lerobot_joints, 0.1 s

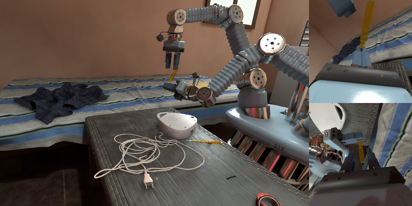R joints 14 10 8 90 -22 78 158, 473 -358 643, 0 0 -100, 34 -94 0, 38. L joints -71 75 -42 95 158 69 -4, 500 -349 546, 34 -94 0, -69 -26 -67, 4. Torso joints 155. Camera 964 404 763, -44 -83 -33, -89 45 6
{"right_j1.pos": 14.0, "right_j2.pos": 10.1, "right_j3.pos": 8.1, "right_j4.pos": 90.2, "right_j5.pos": -21.7, "right_j6.pos": 78.3, "right_j7.pos": 158.3, "right_grip.pos": 40, "left_j1.pos": -70.5, "left_j2.pos": 74.9, "left_j3.pos": -42.4, "left_j4.pos": 95.0, "left_j5.pos": 157.9, "left_j6.pos": 69.3, "left_j7.pos": -3.8, "left_grip.pos": 4, "t1.pos": 154.7}

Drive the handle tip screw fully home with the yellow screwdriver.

{"right_j1.pos": 12.6, "right_j2.pos": 14.6, "right_j3.pos": 8.4, "right_j4.pos": 87.0, "right_j5.pos": -22.5, "right_j6.pos": 77.7, "right_j7.pos": 160.3, "right_grip.pos": 40, "left_j1.pos": -67.4, "left_j2.pos": 72.4, "left_j3.pos": -37.6, "left_j4.pos": 95.1, "left_j5.pos": 156.1, "left_j6.pos": 67.8, "left_j7.pos": 6.6, "left_grip.pos": 0, "t1.pos": 155.2}
